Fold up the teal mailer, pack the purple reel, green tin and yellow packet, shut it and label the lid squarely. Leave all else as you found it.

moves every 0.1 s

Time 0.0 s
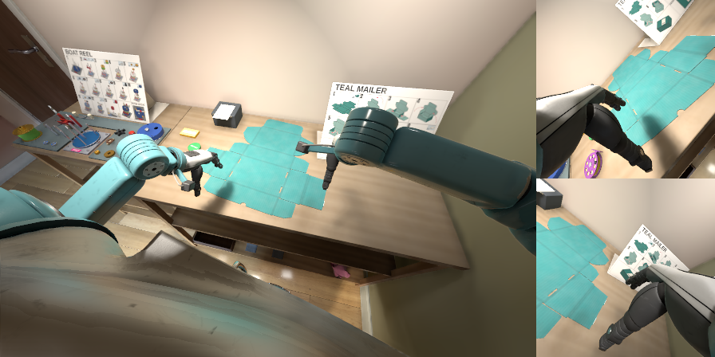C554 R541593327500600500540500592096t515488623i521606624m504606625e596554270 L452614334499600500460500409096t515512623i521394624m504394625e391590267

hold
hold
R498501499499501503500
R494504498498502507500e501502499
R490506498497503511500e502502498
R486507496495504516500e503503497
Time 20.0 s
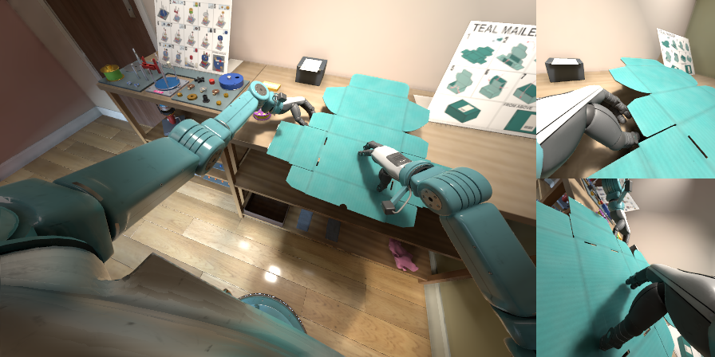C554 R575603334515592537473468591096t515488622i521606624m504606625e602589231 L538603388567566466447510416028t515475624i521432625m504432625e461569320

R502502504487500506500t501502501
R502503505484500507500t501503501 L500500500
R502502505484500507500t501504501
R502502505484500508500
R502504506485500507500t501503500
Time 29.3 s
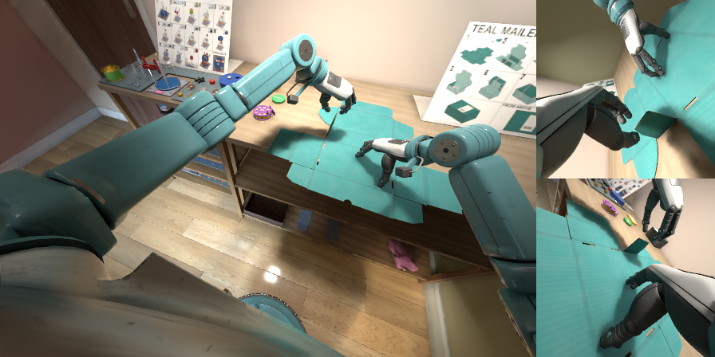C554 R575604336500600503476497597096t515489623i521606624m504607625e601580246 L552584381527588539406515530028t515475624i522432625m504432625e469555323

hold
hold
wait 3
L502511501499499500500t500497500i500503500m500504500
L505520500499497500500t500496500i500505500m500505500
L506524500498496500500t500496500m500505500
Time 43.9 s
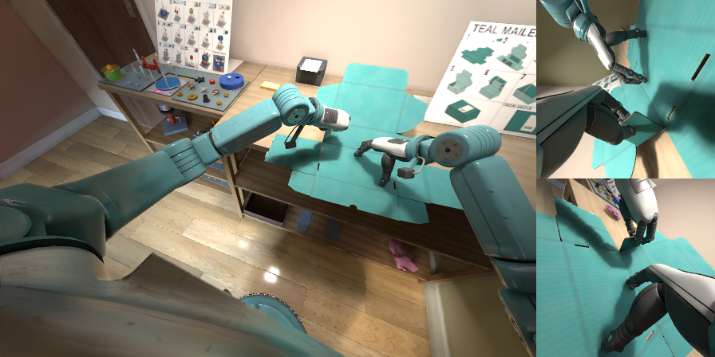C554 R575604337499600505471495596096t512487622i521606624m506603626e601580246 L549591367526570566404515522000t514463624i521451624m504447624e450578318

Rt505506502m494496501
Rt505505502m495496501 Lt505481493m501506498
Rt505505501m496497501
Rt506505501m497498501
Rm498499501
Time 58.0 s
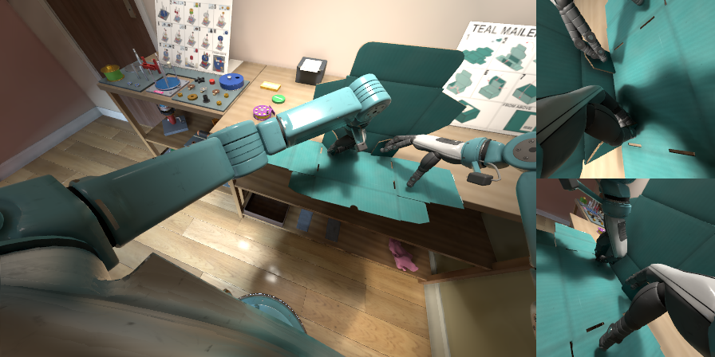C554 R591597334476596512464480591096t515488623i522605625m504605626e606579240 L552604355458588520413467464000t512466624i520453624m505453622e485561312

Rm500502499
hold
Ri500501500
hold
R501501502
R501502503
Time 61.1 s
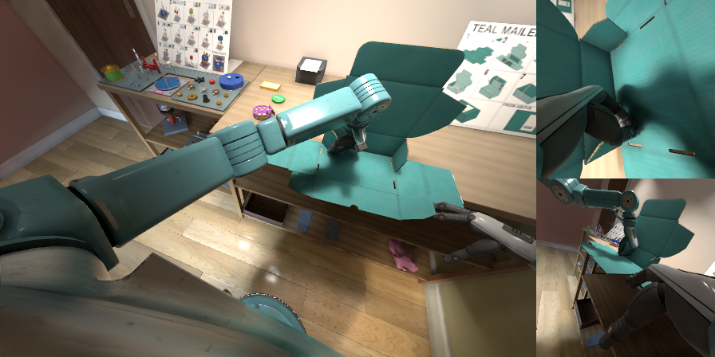C554 R602608288453587517468466589096t515488623i521604625m504607625e607589196 L552603354458588520413466464000t512466624i520453624m505453622e485561312

R484470509501498496500i500503499
R477477511500497495500
R472484513501497495500i500504499
R470495514500497495500
R470505513500497494500i501503499
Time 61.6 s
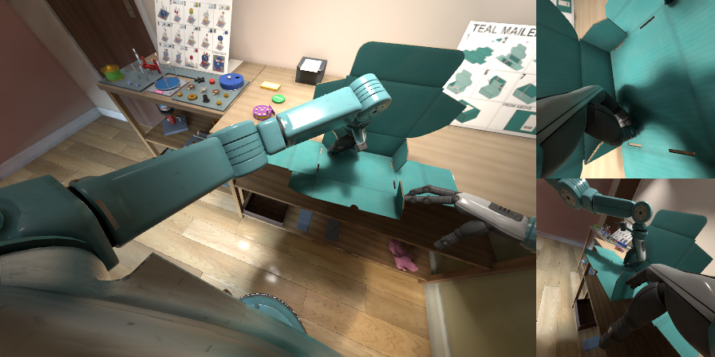C554 R589599294461591515461469587096t515488623i520605624m504607625e610586200 L552604354458588520413467464000t512466624i520453624m505453622e485561312

R472515513500497494500i501503499
R476520511500497494500i501503499
R486515507
Ri500499500
Ri500498501
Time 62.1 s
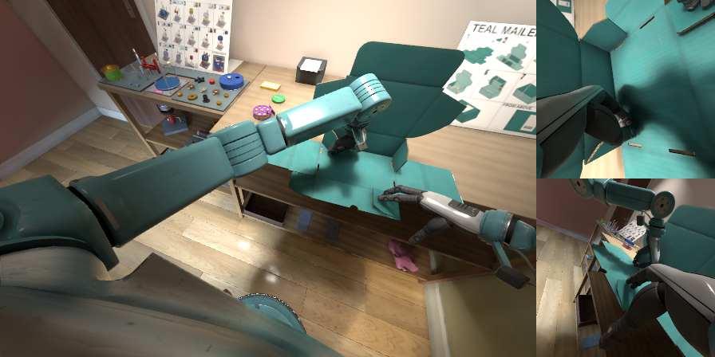C554 R581605297467593514456472585096t515488623i521607624m504607625e607590204 L552604354458588520413467464000t512466624i520453624m505453622e485561312

hold
R503499500
R516489495500502503500
R530480489500503507500m500499501
R537486485501505508500
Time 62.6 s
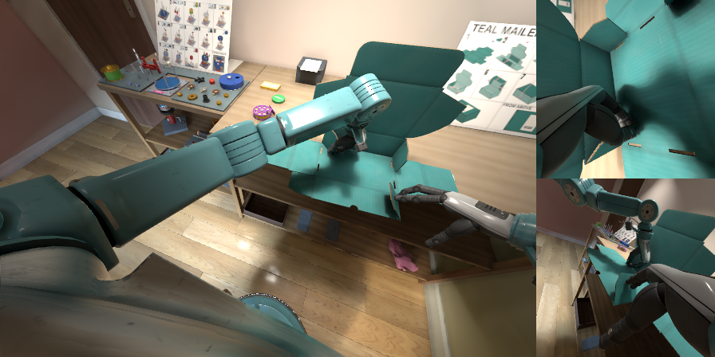C554 R587600294463592515460469586096t515488623i521606624m504607625e609587201 L552604354458588520413467464000t512466624i520453624m505453622e485561312

R534498483504506507500
R520511482508509504500
R505520482512511501500m500500499
R493525481513512499500
R486526481514513498500
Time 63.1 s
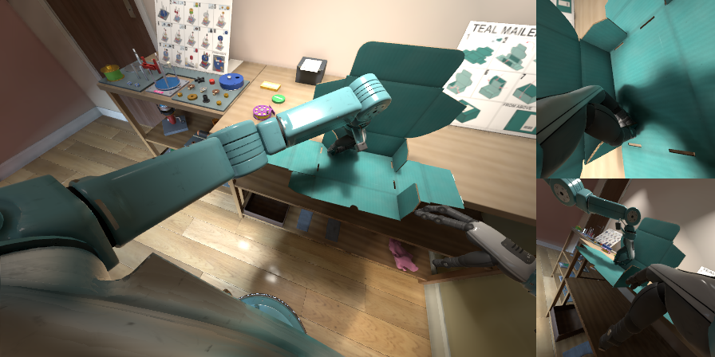C554 R594607284463584540478451584096t515488623i521606624m504606625e599592183 L552604354458588520413467464000t512466624i520453624m505453622e485561312

R480528482514513498500
R476529486514513499500
R472529493513513499500
R469526502513513498500
R470521513512512498500
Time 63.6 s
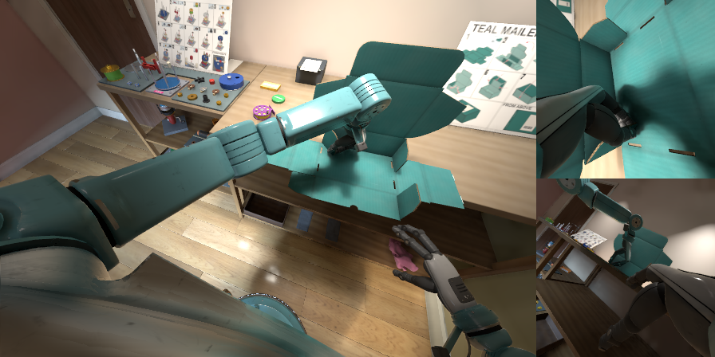C554 R580620281479571567496431572096t515488623i521606624m504606625e565602169 L552604355458588520413467464000t512466624i520453624m505453622e485561312

R474518522510509499500e464509510
R483517527505505500500e495506512
R492514527e511506514
R496498518498502502500e516502507
R496480508497502505500e514498498
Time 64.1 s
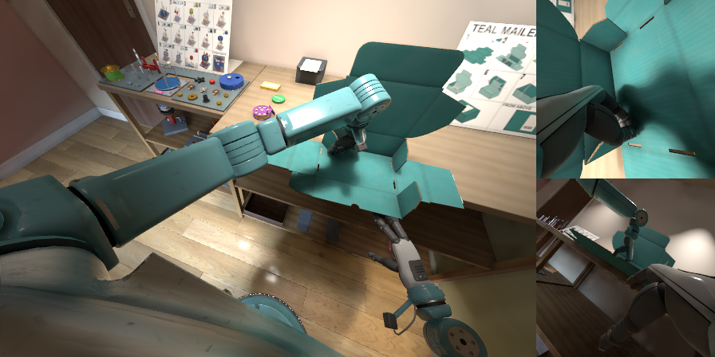C554 R573623292484567572503427568096t515488623i521606624m504605625e559605175 L552604355458588520413466463000t512466624i520453624m505453622e485561312

R496466504495503507500m500501500e505499498
R497461505494503509500m500502500
R500460511494504510500e488510521
R502464518493505511500m500505499e496512531
R505469526493506513500e507512539
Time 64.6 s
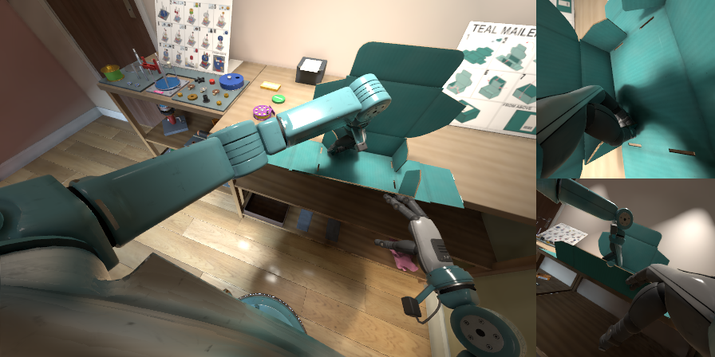C554 R572605297476571566520437575096t515488623i521606624m504602626e558608182 L552604355458588520413467463000t513466624i520453624m505453622e485561312

R506475528494505513500m500507499e513510541
R504486520496503508500m500508498e510506528
R503498506e508500505
R503513488503498495500m500508498e520490469
R506526474506496488500m499508498e532478444
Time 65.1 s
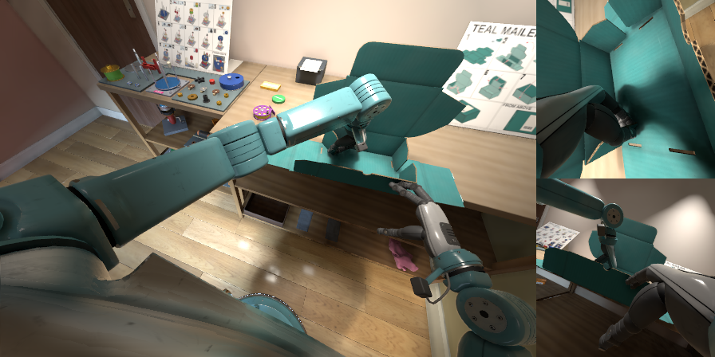C554 R574602300475571566524439576096t515488623i521606624m505608625e565609188 L552604355458588520413467463000t513466624i520453624m505453622e486561312

R512536469506495487500m499506499e543467441
R517538473506495490500e556458453
R515527483503497494500m500501500e545467474
R508513494m500496501e520485491
R501503500m500495501
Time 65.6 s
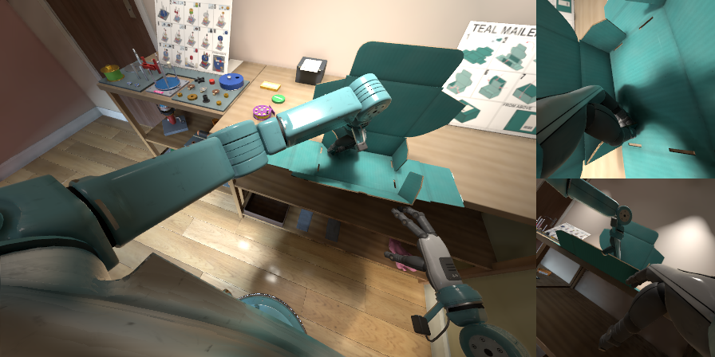C554 R580614290480569569511432572096t515488623i521606624m504610625e585594169 L552604355458588520413467463000t513466624i520453624m505453622e485561312

hold
R502501502t500507502i500498501m500495501
R510505506499502506500t500513501i500493501m500491500
R519510510498505513500t500516501i500488501m500488500
R525512513497506516500t500512500i500490500m500489500
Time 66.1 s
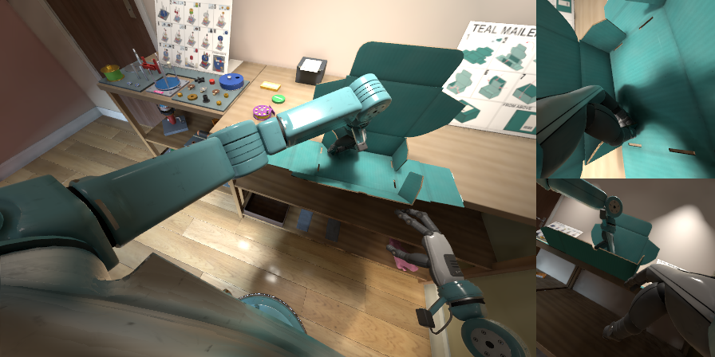C554 R585616293475568569523435573079t515502624i521595627m504597625e587594171 L552604355458588520413466463000t513466624i520453624m505453622e486561312

R525512515496505517500t500510500i500494499m500488500
R526512515497505516500t500505500i500493499m500489500
R526512514497506516500t500504500i500499500m500499500e509503516
R524512515497505514500t500512499i500493500m500499499e496511517
R521510517498504511500t500501500i500497500m500497500e494513520
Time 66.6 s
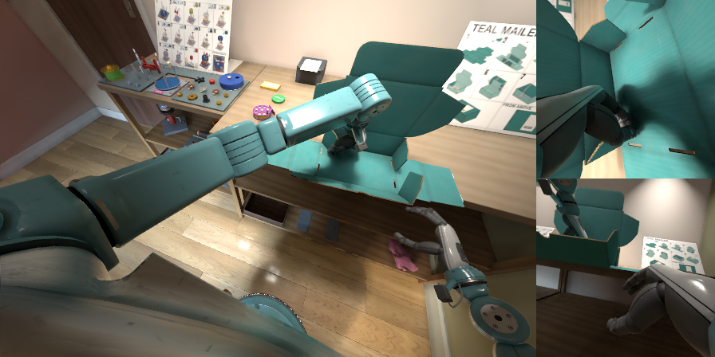C554 R597622300462563568546449573059t515514624i521587626m504588625e592596179 L552604355458588520413466463000t513466624i520453624m505453622e486561312

R517507521499502507500i500496500e500509522
R513505523499501503500e504506523
R507503516i500499500e503503515
hold
R501501501
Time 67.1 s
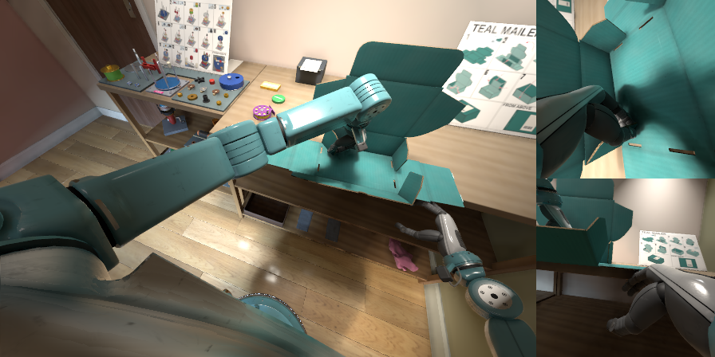C554 R601623307460562568549451572060t515510624i521585626m504584625e593599188 L552604355458588520413466463000t513466624i520453624m505453622e486561312

R501501501
R501500501
R501491501500502500500
R501479502500503500500
R500472502500504500500
R499472502500505500500
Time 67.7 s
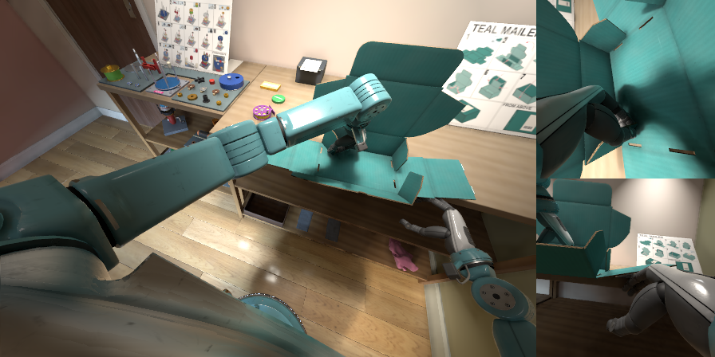C554 R601616308463562570551451571059t515510624i521584626m504584625e592599187 L552604355457588520413466463000t513466624i520453624m505453622e485561312

R496473503500506500500
R492473504500507500500
R487475506500507500500
R484479507500506500500
R486485505502501499500
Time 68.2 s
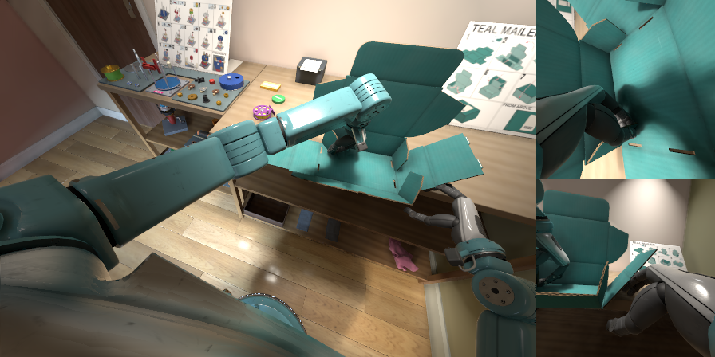C554 R597603309471561573559451564059t515510624i521584626m504584625e575608194 L552604355458588520413466463000t513466624i520453624m505453622e486561312

R489491503504495498500i501501499
R492497501507489498500
R495500499508486498500
R498502499507487498500i501500500
R495500501506489498500
